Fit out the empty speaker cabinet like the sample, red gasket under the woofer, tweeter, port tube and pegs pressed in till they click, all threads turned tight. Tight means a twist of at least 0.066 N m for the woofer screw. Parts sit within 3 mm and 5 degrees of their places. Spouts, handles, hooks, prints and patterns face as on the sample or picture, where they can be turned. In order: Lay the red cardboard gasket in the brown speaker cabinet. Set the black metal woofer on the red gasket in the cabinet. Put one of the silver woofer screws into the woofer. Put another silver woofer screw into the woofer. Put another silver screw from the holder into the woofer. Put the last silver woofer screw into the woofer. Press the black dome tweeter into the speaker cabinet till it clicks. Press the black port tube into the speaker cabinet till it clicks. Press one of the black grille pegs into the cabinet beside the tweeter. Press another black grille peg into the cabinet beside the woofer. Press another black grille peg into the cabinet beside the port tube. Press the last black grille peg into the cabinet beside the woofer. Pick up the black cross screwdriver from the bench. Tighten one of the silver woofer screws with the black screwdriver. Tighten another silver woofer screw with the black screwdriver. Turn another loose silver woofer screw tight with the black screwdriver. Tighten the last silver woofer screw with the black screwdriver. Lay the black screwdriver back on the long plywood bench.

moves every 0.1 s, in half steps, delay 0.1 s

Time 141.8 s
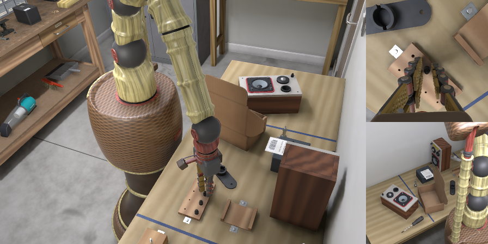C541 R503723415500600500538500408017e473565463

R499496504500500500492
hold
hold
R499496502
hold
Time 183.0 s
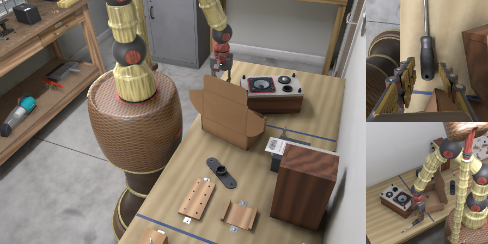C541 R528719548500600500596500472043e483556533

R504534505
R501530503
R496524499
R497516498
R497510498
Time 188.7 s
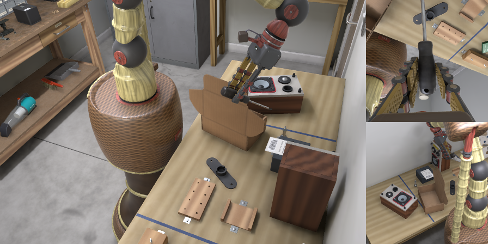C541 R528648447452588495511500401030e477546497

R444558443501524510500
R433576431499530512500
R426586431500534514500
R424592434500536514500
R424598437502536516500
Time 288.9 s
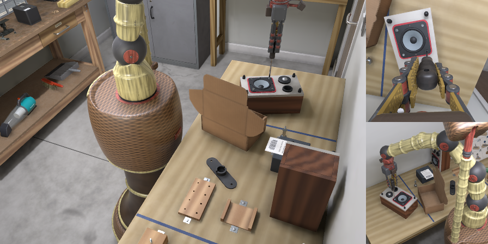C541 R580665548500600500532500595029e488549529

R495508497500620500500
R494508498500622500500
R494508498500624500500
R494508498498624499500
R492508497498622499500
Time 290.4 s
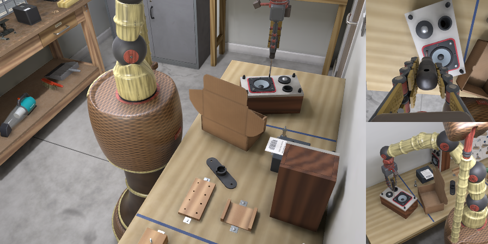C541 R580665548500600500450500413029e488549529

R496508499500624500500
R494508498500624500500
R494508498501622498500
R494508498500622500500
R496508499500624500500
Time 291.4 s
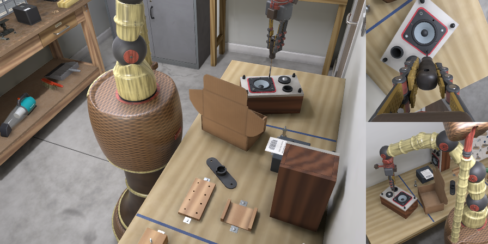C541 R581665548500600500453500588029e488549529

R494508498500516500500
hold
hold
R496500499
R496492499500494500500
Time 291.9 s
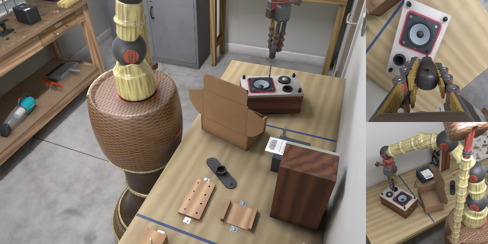C541 R580665548500600500465500594029e488549529

R496490499502462501500
R494490498502426501500
R494494498502400501500
R494496498500388500500
R496496499502382501500
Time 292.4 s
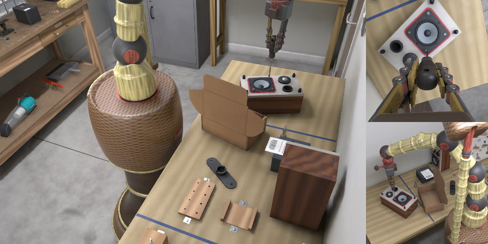C541 R580664548500600500413500550029e487549529

R496496499502378501500
R496496499502378501500
R496496499502380501500
R496496499502380501500
R495496497500378500500
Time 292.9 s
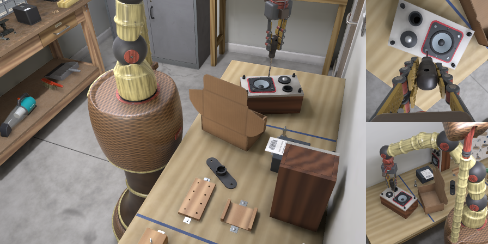C541 R580664548499600500417499444029e487549529

R495496497500378500500
R497496498502378501500
R497496498502378501500
R498496496502380501500
R497496498500380500500
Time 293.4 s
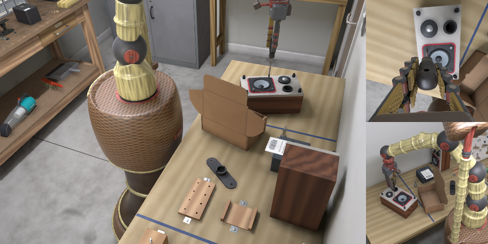C541 R580664548500600500514500401029e487549529

R497496498500378500500
R497496498500378500500
R498496499502378501500
R498496499502378501500
R499496497502382501500
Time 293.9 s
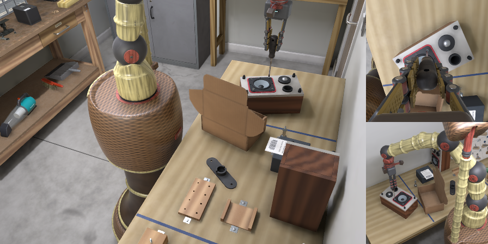C541 R580664547500600500596500470029e487549529

R498496499500392500500
R497498501500408500500
R497506501500444500500
R497512498501486498500
R495510497500534500500
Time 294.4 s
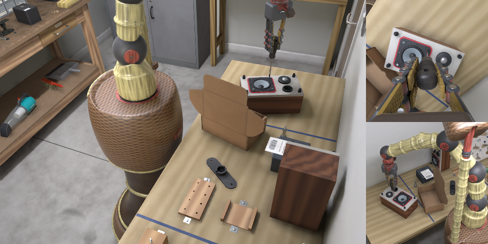C541 R580665547500600500594500533029e487549529

R494508498500574500500
R494508498500602500500
R494508498500616500500
R494508498500622500500
R494508498500624500500
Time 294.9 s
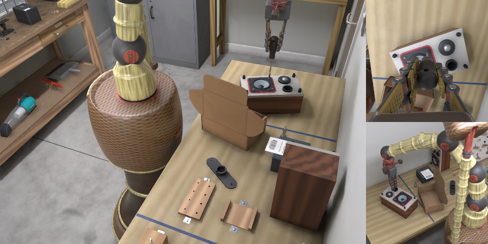C541 R580665547501600500585500448029e487549529

R493508500500624500500
R493508500500624500500
R493508500500624500500
R493508500500624500500
R496508499500624500500
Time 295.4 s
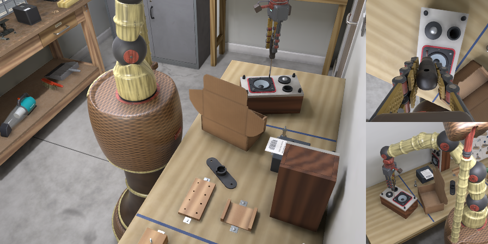C541 R580665548501600500490500400029e487549529

R496508499500624500500
R496508499500624500500
R494508498500624500500
R494508498501624498500
R494508498500624500500
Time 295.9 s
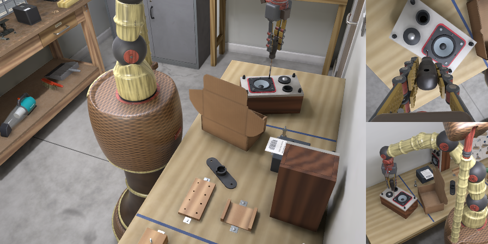C541 R580665548500600500406500466029e488549529

R496508499500624500500
R496508499500624500500
R496508499500624500500
R495508497500622500500
R495508497500612500500
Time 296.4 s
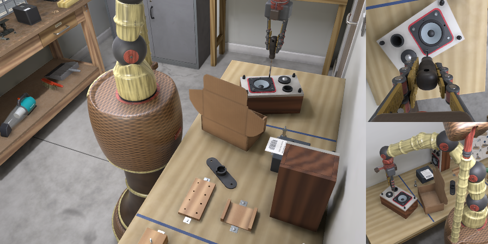C541 R580665548500600500428500569029e488549529

R495508497500594500500
R494508498500556500500
R496508499500522500500
hold
hold
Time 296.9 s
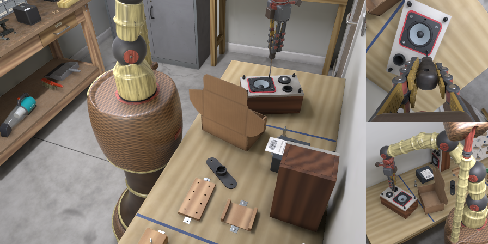C541 R580665548500600500465500593029e488550529

R494500498
R494492498500496500500
R494490498500464500500
R496490499502428501500
R496494499502400501500
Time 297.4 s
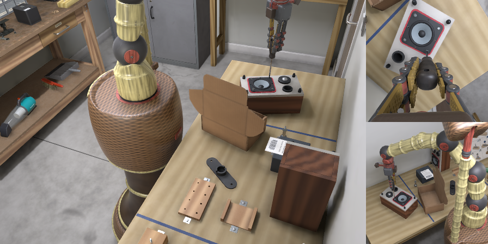C541 R580665548500600500441500581029e487549529

R496496499502386501500
R496496499502380501500
R496496499500380500500
R496496499500378500500
R494496498502378501500
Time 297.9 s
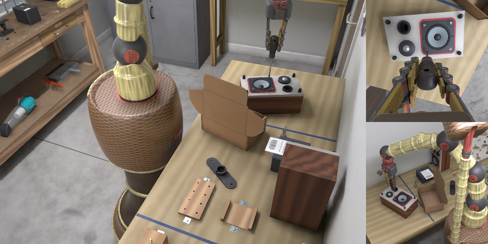C541 R580665548500600500401500485029e487549529

R494496498502380501500
R497496498502380501500
R497496498500378500500
R497496498500378500500
R497496498502378501500
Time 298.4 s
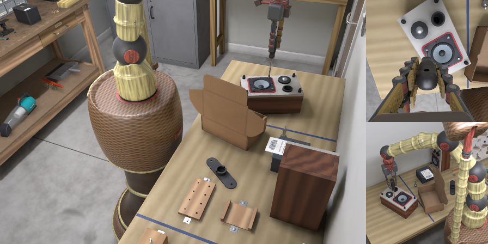C541 R580665548500600500470500404029e487549529

R497496498502378501500
R498496496500380500500
R497496498500380500500
R497496498500378500500
R498496499500378500500
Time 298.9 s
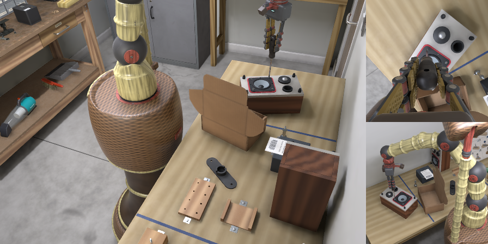C541 R580664547500600500573500432029e487549529

R498496499502378501500
R498496499502380501500
R498496499500392500500
R498498499500408500500
R497506501500444500500
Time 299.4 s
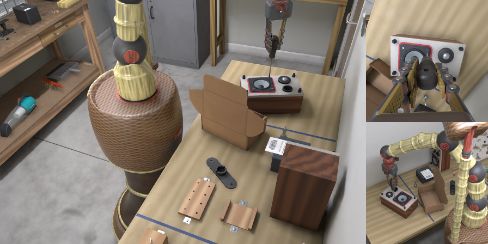C541 R580665547500600500596500527029e487549529

R497512498500486500500
R496508499500536500500
R494508498500574500500
R494508498500602500500
R494508498500616500500
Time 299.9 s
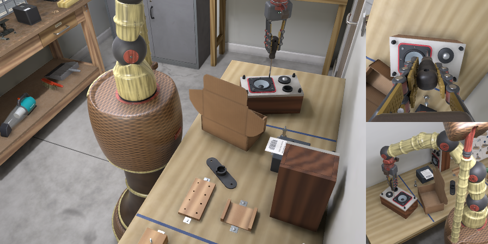C541 R580665548500600500599499489029e488549529

R494508498500622500500
R494508498500624500500
R494508498500624500500
R493508500500624500500
R493508500500624500500
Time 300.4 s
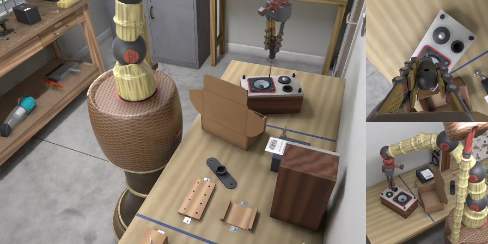C541 R580665548500600500534500406029e488549529

R493508500500624500500
R494508498500624500500
R496508499500624500500
R496508499500624500500
R494508501500624500500
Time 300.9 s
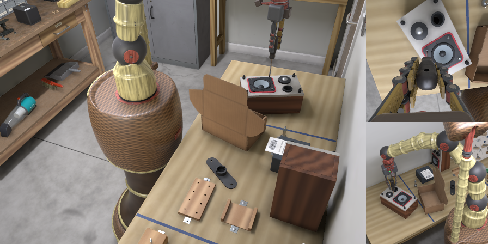C541 R580665548500600499430500428029e488549529

R496508499501624498500
R496508499501624498500
R496508499501624498500
R496508499500624500500
R497508498500624500500
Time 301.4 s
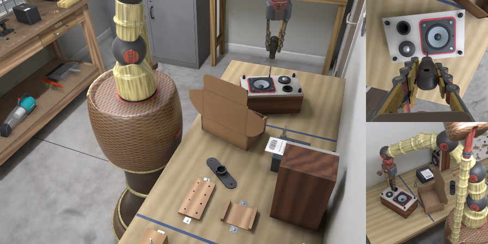C541 R580665548500600500405500532029e488550529

R497508498501622498500
R495508497501612498500
R495508497500594500500
R496508499500558500500
R496508499
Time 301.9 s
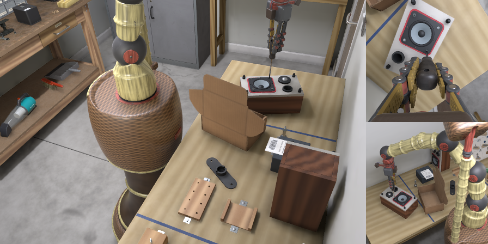C541 R581665548500600500463500593029e488550529

hold
hold
R494500498
R494492498500496500500
R496492499500464500500
R496492499502428501500
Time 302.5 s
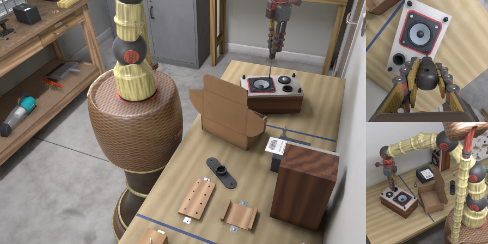C541 R581665548500600500455500589029e488549529

R496494499502400501500
R494494498502386501500
R494496501500380500500
R494496501500380500500
R496496499502380501500
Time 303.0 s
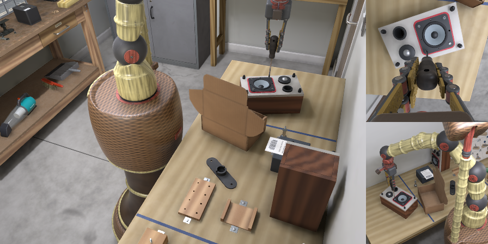C541 R580665548500600500400500508029e487549529

R495496497502378501500
R495496497502378501500
R495496497502378501500
R496496499502380501500
R497496498500380500500
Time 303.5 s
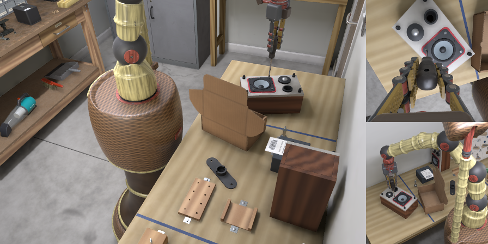C541 R580665548500600500449500414029e487549529

R497496498500378500500
R497496498500378500500
R497496498500378500500
R497496498500378500500
R498496496501380503500
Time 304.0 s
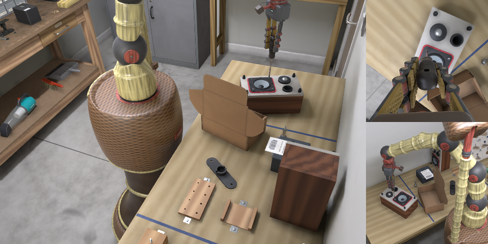C541 R580665548500600500556500417029e487549529

R498496496501380503500
R498496499502378501500
R500496500501380498500
R498496499501392498500
R497498501500408500500
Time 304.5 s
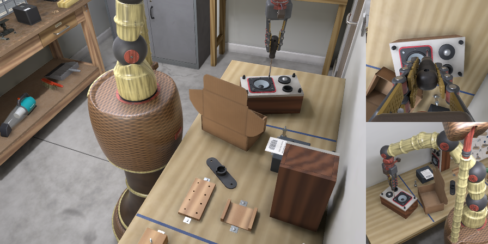C541 R580665547500600500599500510029e487549529

R496506499500444500500
R498512499500486500500
R497510498500534500500
R494508498500574500500
R494508498500602500500
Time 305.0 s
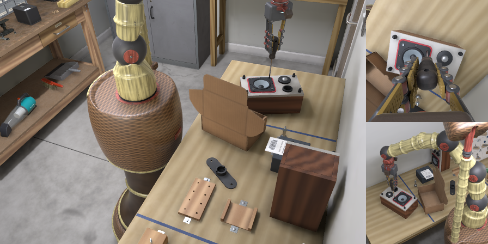C541 R580665547500600500600500509029e488549529

R494508498500616500500
R494508498500622500500
R494508498500624500500
R493510500500624500500
R493510500500624500500
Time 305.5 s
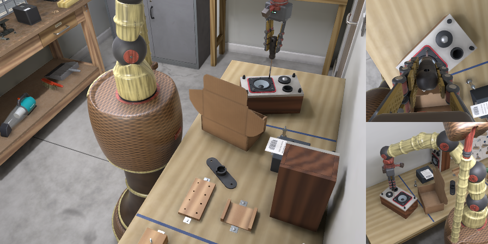C541 R580665548500600500554500416029e488549529

R493510500500624500500
R493510500500624500500
R493510500500624500500
R496510499500624500500
R496510499500624500500
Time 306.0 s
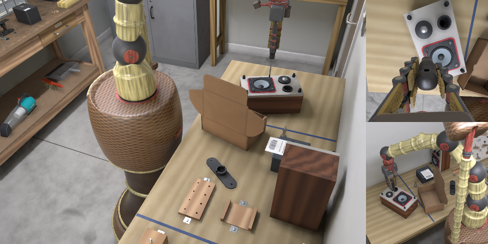C541 R580666548500600499448500415029e488549529

R496510499501624498500
R494510498501624498500
R496510499501624498500
R496510499500624500500
R497510498500624500500
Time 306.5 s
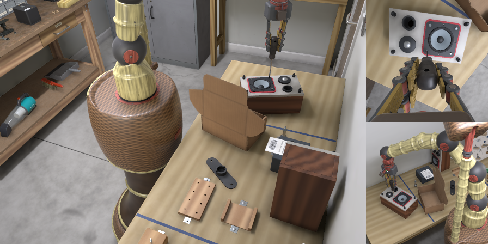C541 R580666548500600499401500510029e488550529

R497510498500624500500
R497510498501622498500
R495510497501612498500
R495510497500594500500
R494510498500558500500
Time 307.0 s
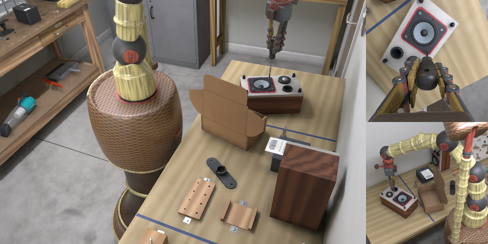C541 R581666548500600500456500590029e488550529

R496510499
hold
hold
R494500498
R494494498500496500500
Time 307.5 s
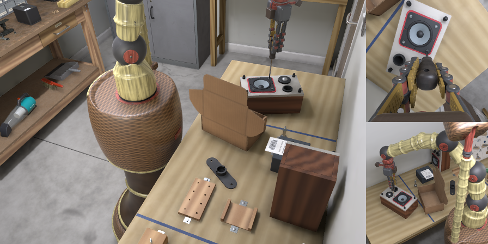C541 R581666548500600500465500594029e488550529

R494492498500464500500
R494492498502428501500
R493492500502400501500
R494494501502386501500
R494496501502380501500
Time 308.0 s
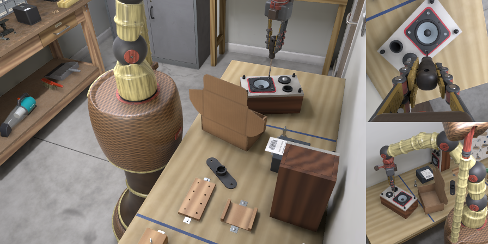C541 R580665548500600500413500550029e487549529

R496496499502380501500
R496498499500380500500
R497498498500378500500
R495498497502378501500
R495496497502378501500
